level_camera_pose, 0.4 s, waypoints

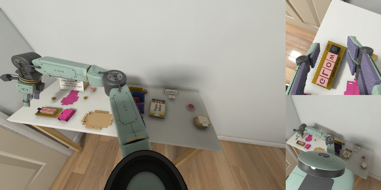R -608 385 344, -56 82 -13, -23 -1 97, 49. Base. Camera 503, 0 71 70, 100 0 0
R348596336444582487477499597049 B500500500

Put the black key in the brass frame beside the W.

R360586335431573500499499600090
